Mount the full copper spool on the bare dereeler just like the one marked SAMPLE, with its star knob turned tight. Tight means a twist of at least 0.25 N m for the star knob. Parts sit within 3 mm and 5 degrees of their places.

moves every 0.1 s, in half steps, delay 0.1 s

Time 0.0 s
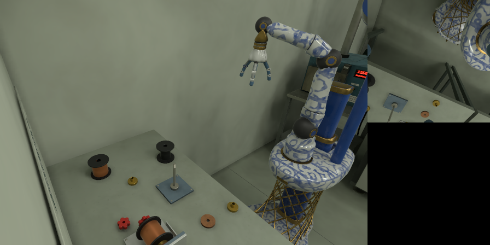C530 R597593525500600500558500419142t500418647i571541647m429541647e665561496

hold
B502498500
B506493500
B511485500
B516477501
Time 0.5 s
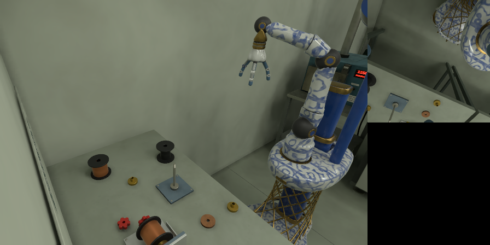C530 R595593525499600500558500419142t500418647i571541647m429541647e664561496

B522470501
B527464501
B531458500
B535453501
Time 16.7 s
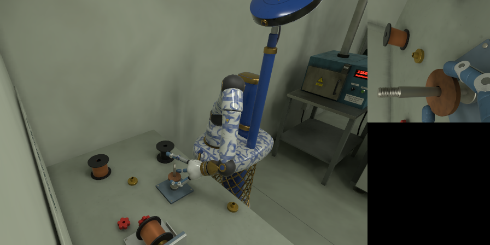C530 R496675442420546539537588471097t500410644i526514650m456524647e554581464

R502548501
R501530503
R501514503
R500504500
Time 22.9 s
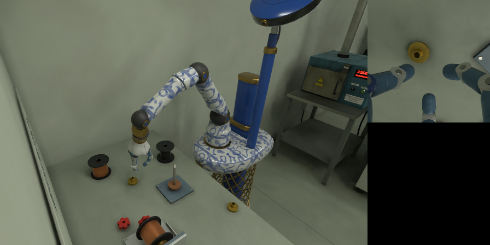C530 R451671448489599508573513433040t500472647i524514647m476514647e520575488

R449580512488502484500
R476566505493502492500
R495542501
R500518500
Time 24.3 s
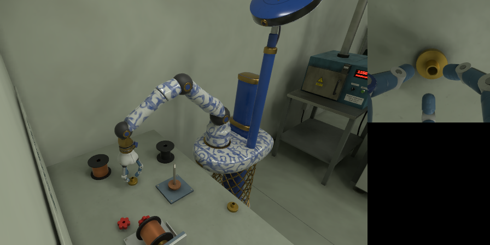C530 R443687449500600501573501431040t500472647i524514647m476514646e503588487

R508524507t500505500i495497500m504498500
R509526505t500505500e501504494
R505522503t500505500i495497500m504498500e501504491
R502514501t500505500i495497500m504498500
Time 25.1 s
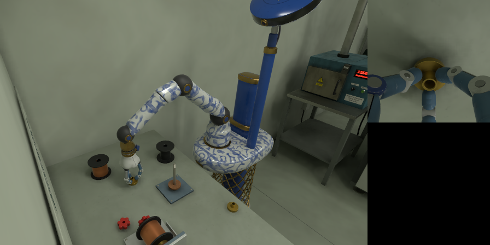C530 R444692450500600501573501431020t500483647i515509647m483510646e502589486

Rt500501500m504497500
Rt500502499i496498498m501499499
Rt500506497i490494496m506496497
Rt500510495i486492493m510494494
Ri487493494
R500498500m511494494
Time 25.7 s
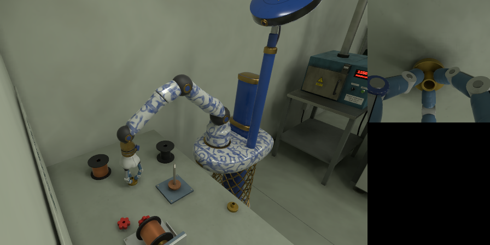C530 R444692450500600501573501431016t500485646i513508647m485509646e502589486

R500492500
R501482498i488493494
R501462498t500510495i487492493m512493493
R506444497m513493493
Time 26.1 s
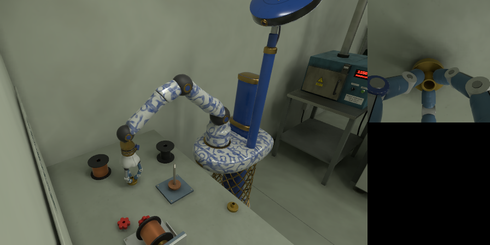C530 R444691450500600501573501431015t500485646i513508647m485508646e503588486

R535430488i486492492
R564426477t500512495i485491492m515492492
R583424472
R586424471
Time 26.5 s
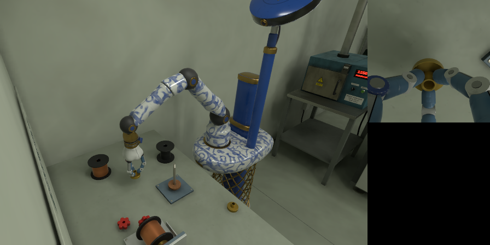C530 R451678448500600501573501431014t500485646i512507647m485508646e510581488

R584420470t500511494i485491491
R582418469
R584420470
R588428472
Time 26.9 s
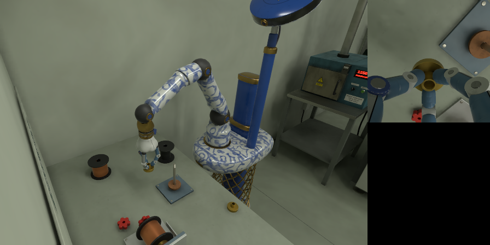C530 R466664442499600501573501431014t500486646i512507647m485508646e524571492

R591446469
R589464470
R569482475
R547494483
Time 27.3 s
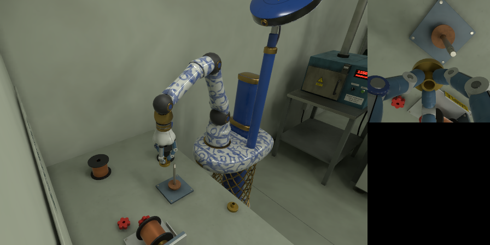C530 R485651436499600501573501431014t500486646i512507647m485508646e535566496

R524500491
hold
hold
R499498502
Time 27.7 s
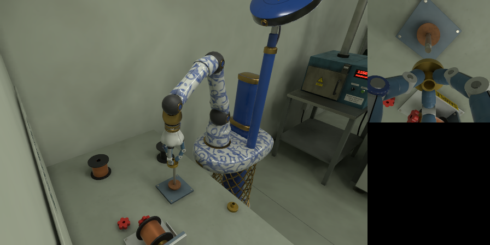C530 R494650433500600501573501431014t500486646i512507647m485508646e537566496

hold
hold
R502502513502498497500
R504506525504498493500
R504508533504500493500
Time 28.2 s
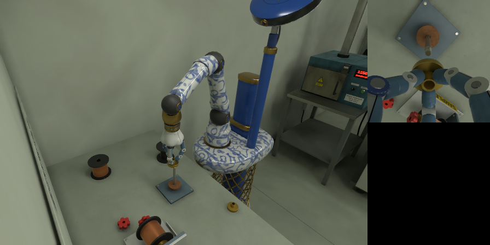C530 R494650434501600502573500432014t500486646i512507647m485508646e537566497

R505510531504500493500
R505510519
R500512507
R499514502
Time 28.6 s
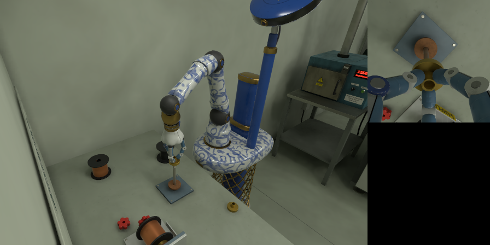C530 R495653440505600504573499432014t500486646i512507647m485508646e537565498

R500518500
R500530500
R500544500
R499554502i485492491m515492491
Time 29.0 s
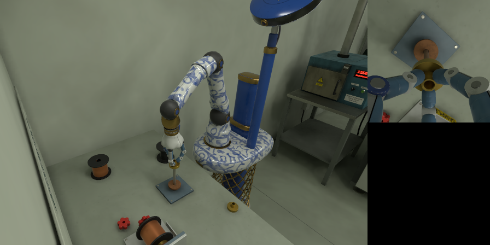C530 R495658440506600504573499432014t500486646i512507647m485508646e536566497

R501560503
R501560503
R500560500
R500560500
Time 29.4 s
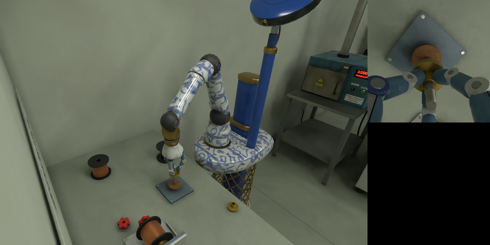C530 R495671440506600504573499432014t500486646i512508647m485509646e533568494

R499558502
R499544502
R501528503
R501512503
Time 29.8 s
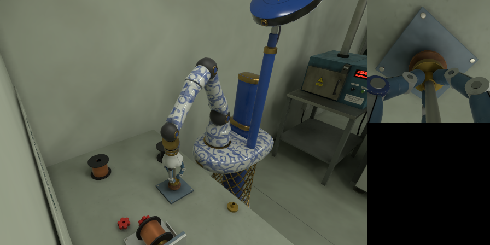C530 R495682440506600504573499432014t500486646i512508647m485509646e529571489

hold
hold
R500500500500498500500t500508496i489493494m512493494
Rt500503499i496498498m504498498
R499498502500498500500t500499500i501500500m499500500
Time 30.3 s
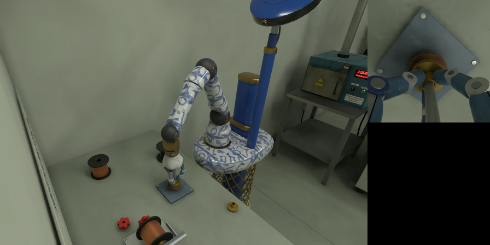C530 R495683440506600504574499432014t500486646i512508647m485509646e528571489

Rt500499500i501501500m499501500
R500498500t500498500i502501500m499501500
Rt500497500i502501500m498501500
Rt500494500i506503500m495503500
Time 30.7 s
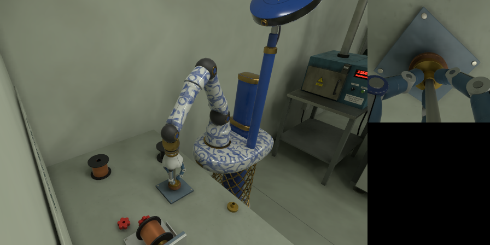C530 R495683440506600504574499433018t500484646i513509647m483510646e528571489

R500496500t500488500i511506499m490506500
R500476500500502500500t500484500i515508499m486508500
R500448500t500482501i517509500m484509501
R500416500t500482500i517509500m483510500
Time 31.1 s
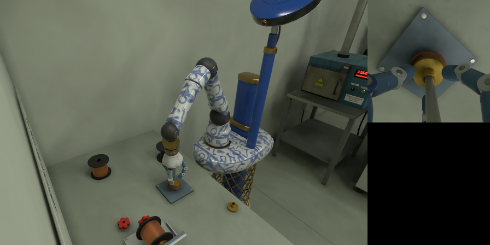C530 R495680440506600504574499432044t500470646i525515646m473516646e529570490

R496396500t500482500i517509500m483510500
R469398505499500502500t500482500i517509500m483510500
R438416515500500504500t500482500i517510500m483510500
R405454524500498504500t500482500i517510500m483509500
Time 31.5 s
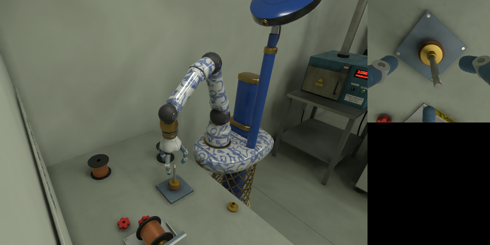C530 R491660441504600503573499432090t500448647i545526647m453528647e534566496

R386488529499498506500t500484500i514508500m487507500
R378508532498498508500t500489500m493504500
R378510532497498510500e452524487
R377508533494498510500e450526487
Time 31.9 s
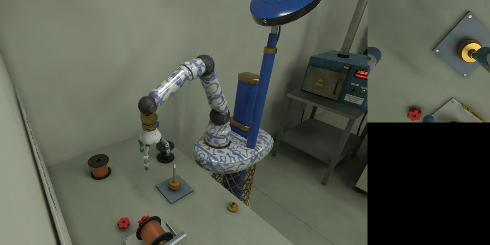C530 R467657447500600502574502433125t500429647i560535647m438536647e527569496

R377508533494498510500t500500499
R377510533496498511500t500501500
R378510532496498511500
R378510532496500511500
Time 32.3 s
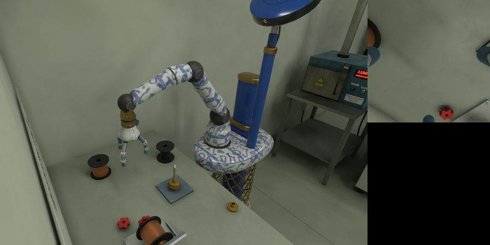C530 R442658453494600499575504434126t500429647i561535647m438536647e515576494

R377510533496500511500
R377510533496498511500
R380512533496498511500
R391524530497498510500
